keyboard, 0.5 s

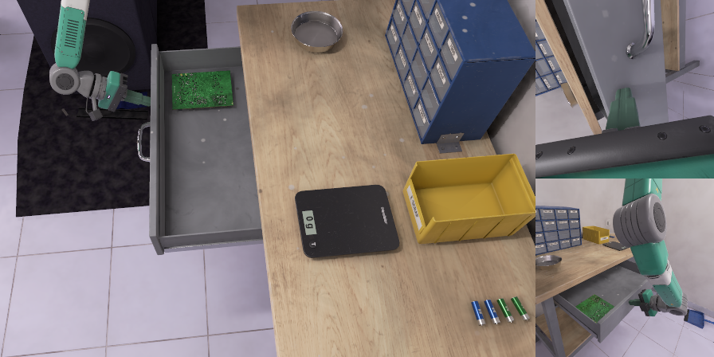R -314 1087 905, 86 50 9, -50 86 -6, 0. Base. Camera 1901, 2 86 52, 100 -3 0

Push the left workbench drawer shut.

> d100 w11 l5
